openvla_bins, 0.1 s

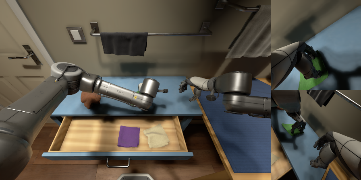R 273 25 609, -6 59 80, -47 -73 50, 47, tips 13 19 134, 25 83 136, 7 83 135, -11 83 132. L 64 44 743, 0 67 74, 15 74 -66, 53, tips 13 -17 134, 25 -86 135, 7 -86 135, -11 -87 131. Base. Head 0 47. Camera 1413, 0 -68 -73

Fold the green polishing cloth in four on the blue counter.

128 128 128 128 128 128 117 128 128 128 128 128 128 128 128 128 128 128 128 128 129 127 128 131 132 133 128 128 128 128 128 128 128 128 128 128 128 128 128 128 128 128 128
